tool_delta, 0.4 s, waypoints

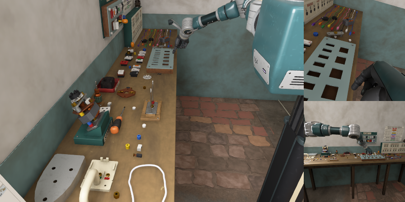R 143 458 1399, -36 92 11, 29 0 96, 15, tips 15 26 124, 15 68 125, 6 44 74, -10 40 66, -22 39 59. Base. Camera 1375, 0 51 86, 100 0 0

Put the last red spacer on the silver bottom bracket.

R500501501500500500501t500500500i500500500m500501500r500500500l500500500 B500474500
